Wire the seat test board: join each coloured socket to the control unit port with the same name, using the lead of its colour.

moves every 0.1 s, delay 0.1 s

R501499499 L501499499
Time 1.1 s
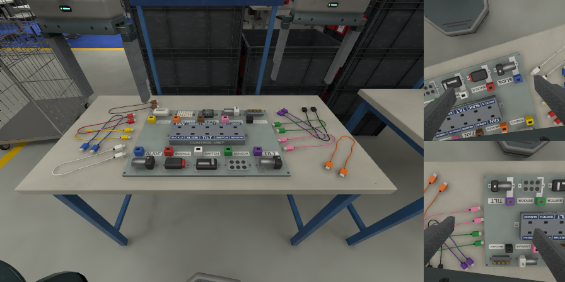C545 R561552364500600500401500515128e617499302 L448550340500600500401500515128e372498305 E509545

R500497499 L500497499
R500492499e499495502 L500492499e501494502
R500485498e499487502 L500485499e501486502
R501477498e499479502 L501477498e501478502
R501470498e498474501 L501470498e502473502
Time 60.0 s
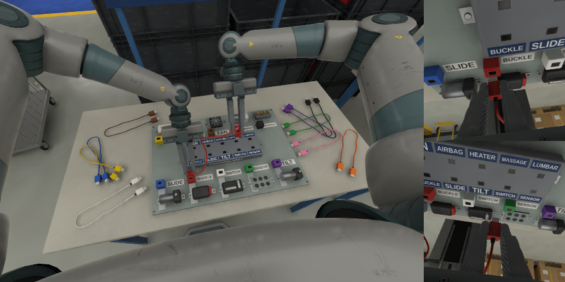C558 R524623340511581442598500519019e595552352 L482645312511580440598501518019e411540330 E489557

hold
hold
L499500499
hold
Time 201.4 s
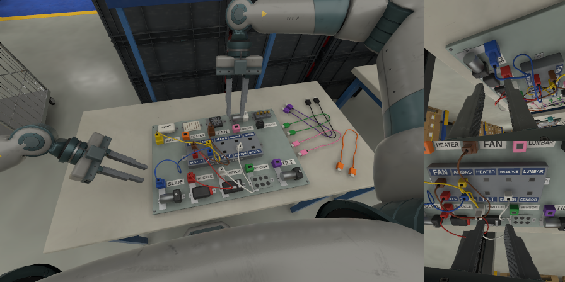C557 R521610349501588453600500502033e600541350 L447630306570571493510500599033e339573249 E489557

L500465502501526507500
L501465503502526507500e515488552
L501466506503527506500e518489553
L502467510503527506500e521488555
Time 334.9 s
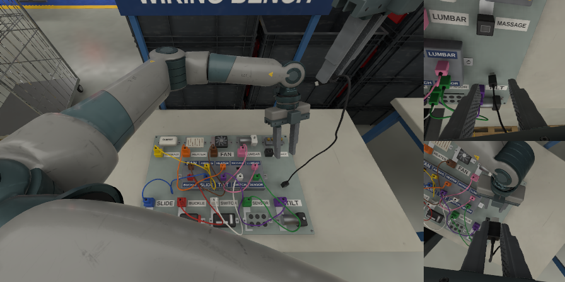C557 R562559331500600500593500538019e628491277 L565635322514585449597500526046e471574360 E519557

L503532463
L504533465
L504533470
L504532475
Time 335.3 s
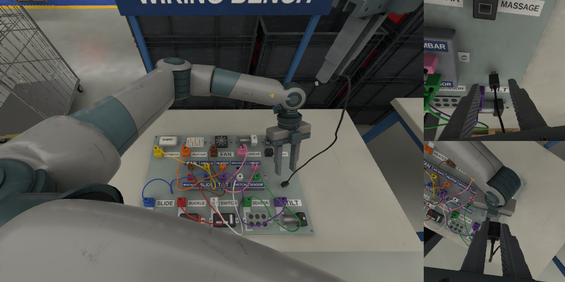C557 R562559331500600500593500538019e628491277 L567646311513585449597501526046e474580357 E519557

L503526481
L502520486
L501512492
L500506496
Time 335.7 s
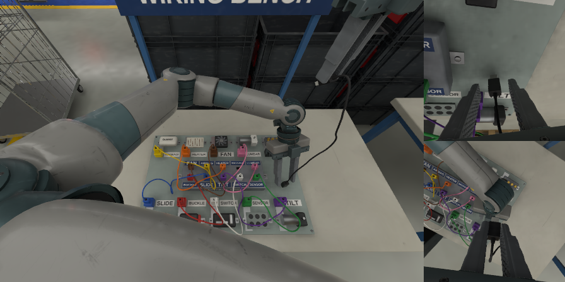C557 R562559331500600500593500538019e628491277 L568654305513585449597501526046e476586355 E519557

hold
L499500499501500500460
L499499499501500500460
L499499499500500500472
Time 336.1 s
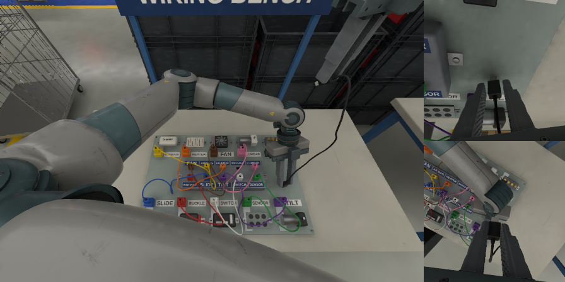C557 R562559331500600500593500538019e628491277 L568655305513586450597501526019e477587354 E519557

hold
hold
hold
R507505500498501499500 L498487500
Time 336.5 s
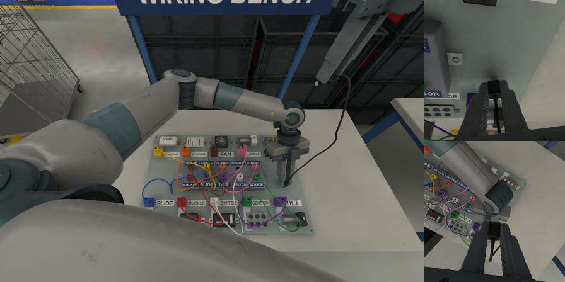C557 R562559331500600500593500538019e628491277 L568655305513585450597501526019e477587354 E519557

R517512501496503498500 L497474500
R532522503493505497500 L495454501501502500500
R544530504490506496500 L494440501500504500500
R552535505488507496500 L492429502500506500500
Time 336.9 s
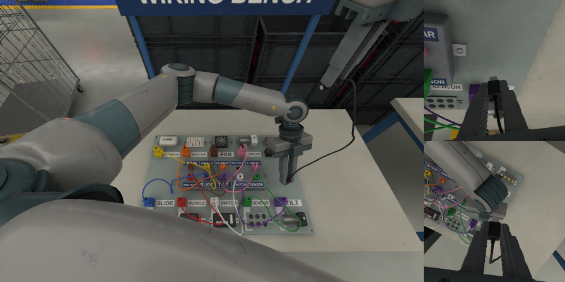C557 R569564332501600495594500535019e630494278 L568647305513586450597501526019e476583356 E519557

R554538505487508495500e512526507 L487426503500506500500
R554540505487508495500 L479427506500506500500
R552542505487508495500 L468433509500506500500
R547546506487508496500 L455445514499507500500
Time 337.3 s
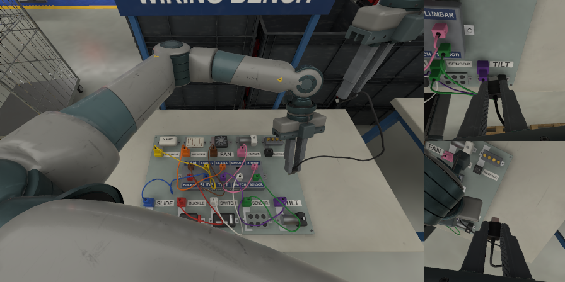C557 R586576334504598481596501526019e634502279 L563624307510586450598500520019e475570360 E519557

R540551506487508496500 L444459518499507500500
R523556507487508496500 L435476522499507500500
R504559508487508496500e484536537 L431491523499506500500
R483558508487508497500e475536543 L433511522499506500500
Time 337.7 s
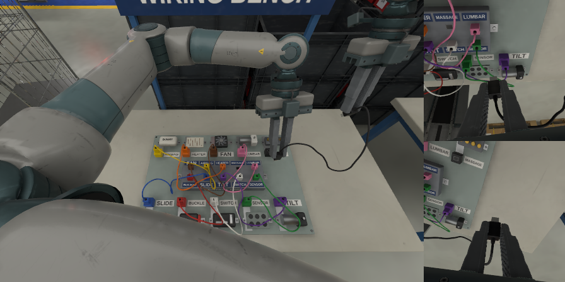C557 R598592336505594466598501518019e636512285 L547612313507586449599500513019e461562364 E519557

R468555507487508497500e467536547 L440530520500506501500
R457552506488508498500e462538548 L455549514500507501500
R453548506488507498500e458538546 L470561509500507501500
R454543505488507499500 L483564504500506500500
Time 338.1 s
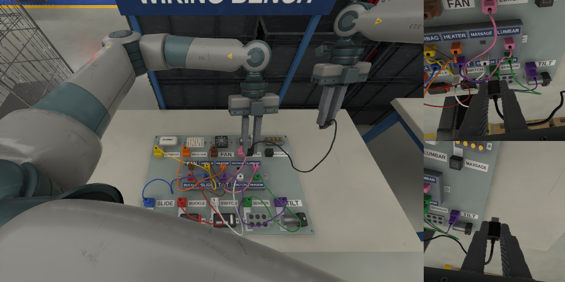C558 R591608338505588453600500510019e628523298 L531619318504585448600500507019e444566364 E519557

R458538504489507500500 L492561502501505500500
R465530502491506500500 L496550500
R473522501494504500500 L498538499
R483513500 L499523499
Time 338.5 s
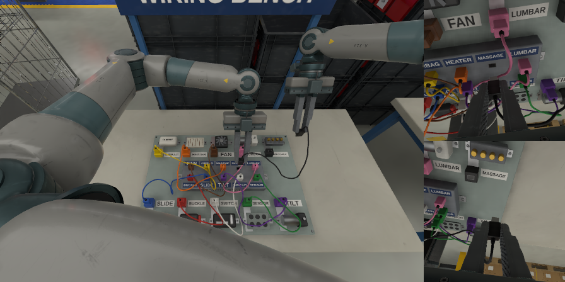C558 R576622340501581441600500502019e616534309 L527640320500585448600500501019e442577362 E519557

L499511499
hold
hold
hold
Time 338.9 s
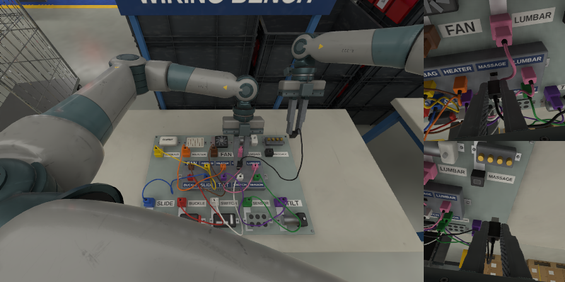C558 R573624340501580440600500501019e613538312 L526644320500586448600500501019e442580361 E519557

hold
hold
hold
R501499498 L500499498
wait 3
R500499499
hold
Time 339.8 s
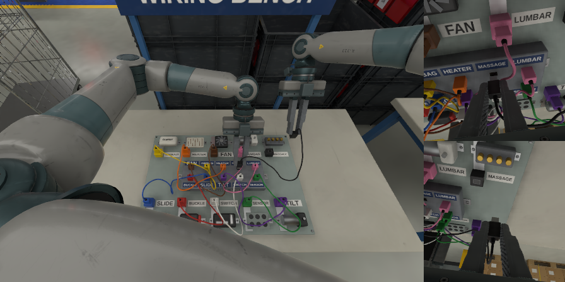C558 R573624340501580440600500501019e613538312 L526644320500586448600500501019e442580361 E519557

hold
L501503499
L501506499
L501510499
L500512499
L500515499
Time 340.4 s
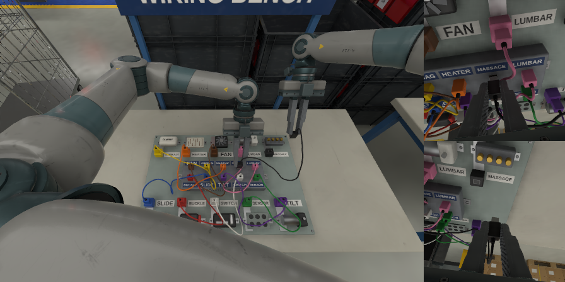C558 R573624340501580440600500501019e613538312 L527646320500586448600500501019e442581361 E519557

L500518499
L500518499
hold
L500504499
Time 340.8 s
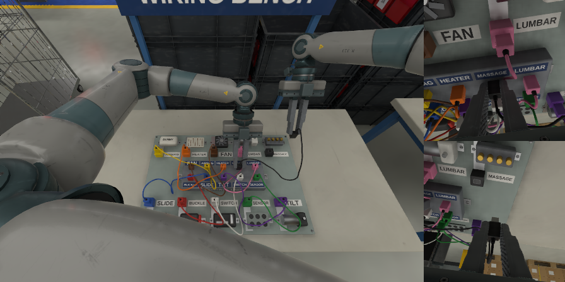C557 R573624340501580440600500501019e613538312 L527650320500585448600500500019e443583361 E519557

L500498499
L500497499
hold
hold
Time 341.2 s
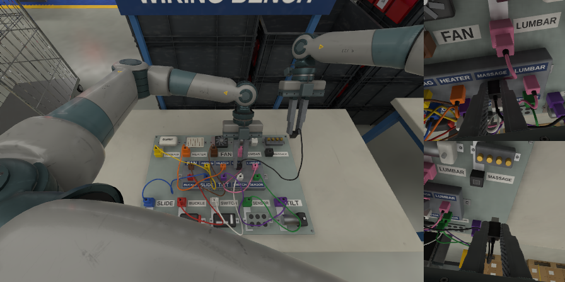C558 R573625340501580440600500501019e613538312 L527649320500585448600500500019e442583360 E519557

hold
hold
hold
L500498499500500500514
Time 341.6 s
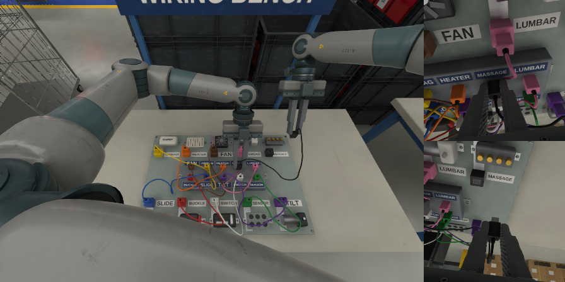C558 R573624340501580440600500501019e613538312 L527649320500586448600500501019e442583360 E519557

hold
hold
hold
L500498500
L500490503
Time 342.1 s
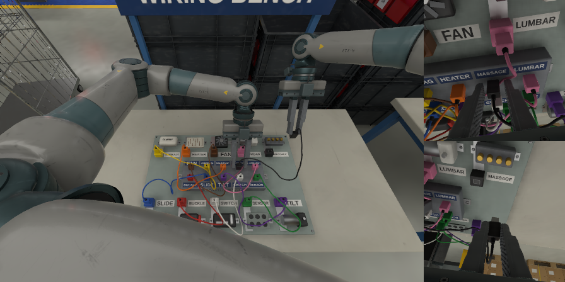C558 R573624340501580440600500501019e613538312 L527649320500586448600500501033e442582360 E519557

L500478506
L499461510500499500500
L498446512501497500500
L497436511501496500500
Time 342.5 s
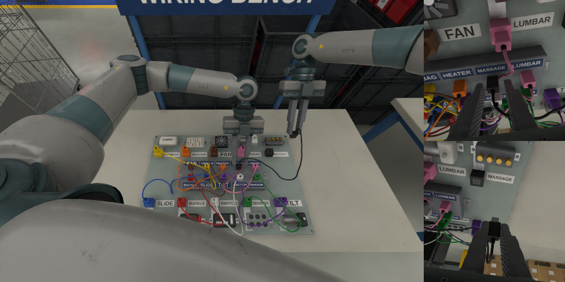C558 R573624340501580440600500501019e613538312 L527644321500586448600500501033e442579361 E519557

R498500499 L495432509502495500500
R490503499 L491431506502494500500
R480509499 L484434504502494501500
R470520498 L469447505502493501500
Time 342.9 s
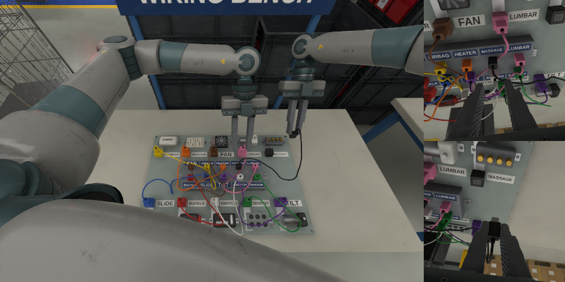C558 R573625340501580440600500501019e612538312 L525623325503587450600500506033e439567364 E519557

R464532498 L454462507502494500500
R470542498 L446480508501494500500
R480545499 L446492508501495500500
R490541499 L455499506501496501500
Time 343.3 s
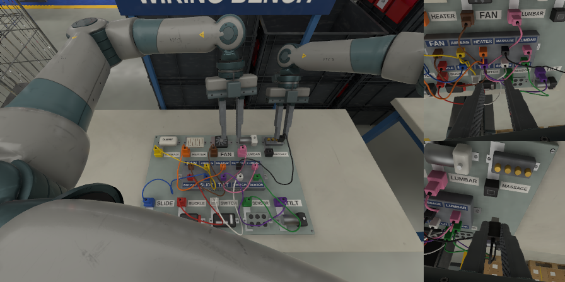C558 R564631340501580440600500501019e606544316 L516610327506588453599500512033e425559363 E519557

R497533499 L466501505501497501500
R500520499 L480501502
hold
hold
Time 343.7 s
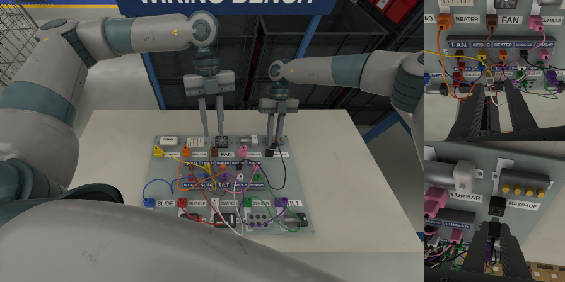C558 R561645340501580440600500501019e604552318 L502609330508588454598500517033e412558360 E519557

hold
hold
hold
R500503498499500500500
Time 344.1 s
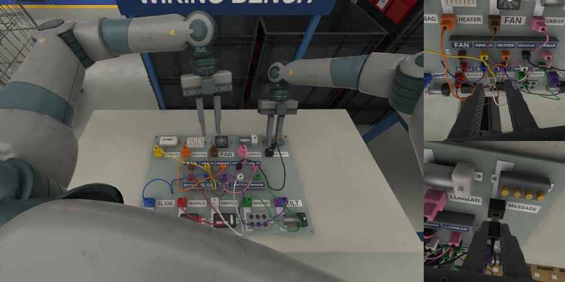C558 R561646340501580440600500501019e604552318 L501609330508588454598500517033e411558360 E519557

R501507498
R501510498
R501512499
R500515499
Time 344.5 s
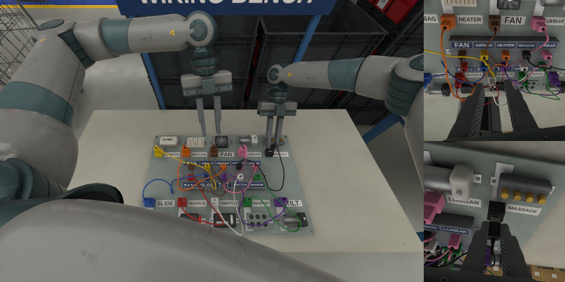C558 R561648340501579439600500501019e603554318 L501609330508588454598500517033e411558360 E519557

R500518499
R500516499
R500512499
R500504499
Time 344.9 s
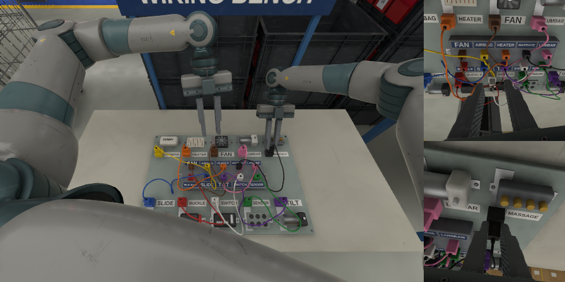C557 R561651341501579438600500501019e601558319 L501609330508588454598500517033e411558360 E519557

R500499498e502494499
R500497498
hold
hold
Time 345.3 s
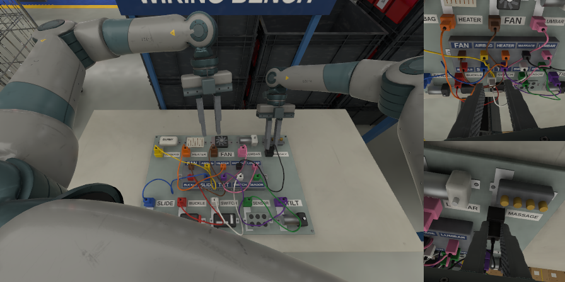C558 R561651340501579439600500501019e601556318 L501610330508588454598500517033e411558360 E519557

hold
R500497499500501501514
hold
hold
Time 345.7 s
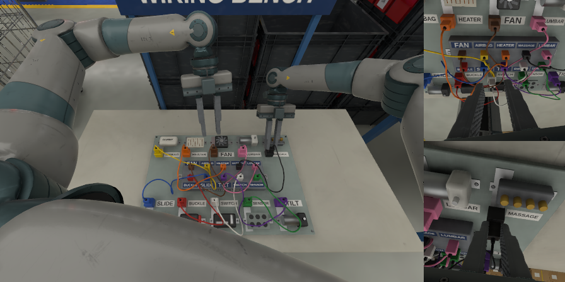C558 R561651340500580439600500500019e602555318 L501609330508588454598500517033e411558359 E519557

hold
R500497499500500500500
hold
R501499499500500500503
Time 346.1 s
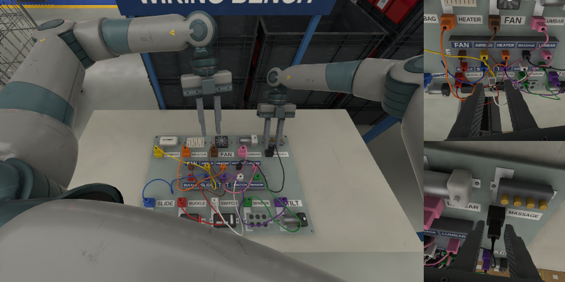C558 R561650340500579439600500500033e602555318 L501609330508588454598500517033e411558360 E519557

R501492502
R500482505500500500503
R499467509502501500500
R496455510505503500503 L499499499500500500505
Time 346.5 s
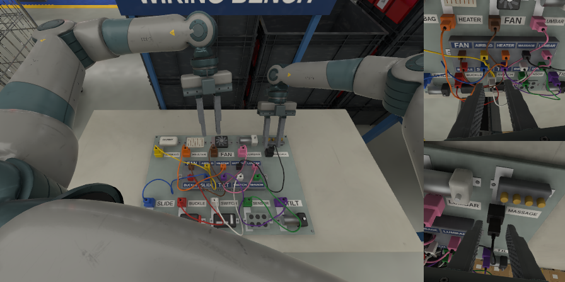C558 R561647341500579439600500500039e602555318 L501610330508588454598500517033e411558359 E519557

R491448505509506500500 L491500501501499500500
R484446498512508499503 L481502503503499501505
R479447490514510499500 L466504507506498501500e466495487
R475449484515510499500 L455506509508498501503e458492482
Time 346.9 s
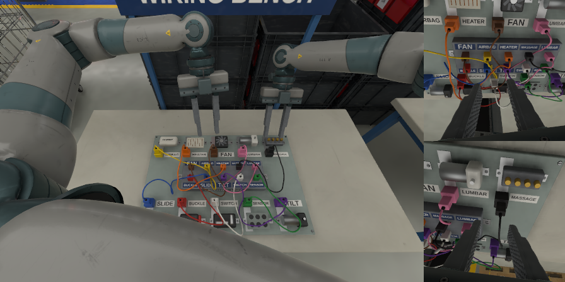C558 R558632343497585447600500494045e606543316 L497610331508589455598500518042e409558359 E519557

R474454482514510499500 L450506511508498501500
R476460481512509499500 L452506510508498502500
R480468484510508499500e506466488 L461505509506499502500
R486476488507506499500e503473491 L471504507505499502500
